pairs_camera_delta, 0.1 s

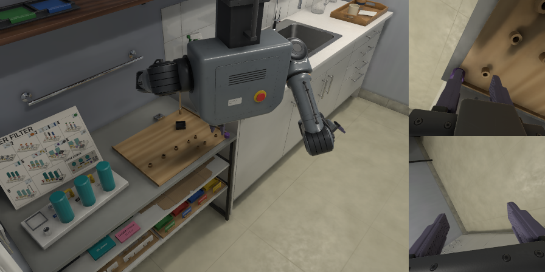R 661 9 1605, 69 39 61, -65 71 27, 94. L 70 -28 1651, 12 63 77, -91 -25 34, 46. Base. Camera 1118, 0 -76 -65

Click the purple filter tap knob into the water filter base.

R: position x=+0 y=+0 z=+0 rotation rx=+0.0 ry=+0.0 rz=+0.0 | L: position x=+39 y=-9 z=+13 rotation rx=+2.5 ry=+2.5 rz=+2.5 | base forward=+0 left=+0 turn_left=+0.0
